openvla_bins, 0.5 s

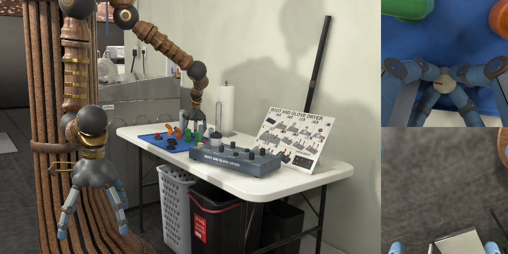R -267 257 975, -2 98 20, 58 -16 80, 195, tips 0 -110 179, 109 0 179, 0 109 179, -109 0 179. L 34 55 2299, -2 98 20, -100 -2 2, 25, tips 0 22 176, 22 0 176, 0 -22 176, -22 0 176. Base. Camera 547, 2 -98 -20

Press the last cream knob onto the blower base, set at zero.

128 128 128 128 128 128 255 128 128 128 128 128 128 128 128 128 128 128 128 128 117 126 128 128 128 13 128 128 128 128 128 128 128 128 128 128 128 128 128 128 128
